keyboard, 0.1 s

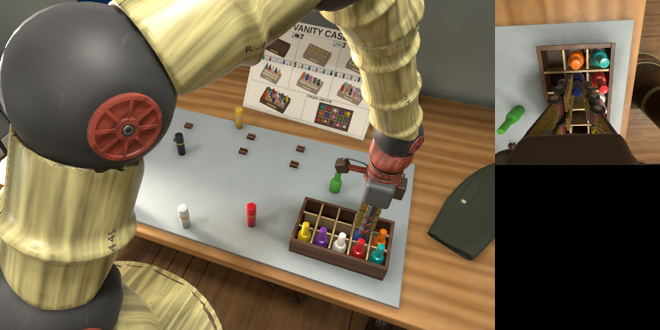R 256 721 501, 0 100 0, -36 0 -93, 14. Base. Camera 820, -1 72 69, 100 1 0

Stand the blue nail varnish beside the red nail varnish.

> f2 x14
